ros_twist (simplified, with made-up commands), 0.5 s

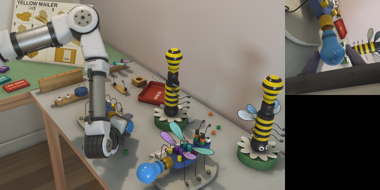R 641 -218 825, 77 53 -34, 41 0 91, 68. Base. Camera 135 -984 1493, 52 69 -51, 80 -60 0

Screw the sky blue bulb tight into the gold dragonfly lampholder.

twist: {linear: {x: 0.001, y: 0.000, z: 0.001}, angular: {x: 0.00, y: -0.10, z: 0.01}}
gripper: {position: 0.054}
cmd_vel: {linear: {x: 0.000, y: 0.000}, angular: {z: 0.000}}
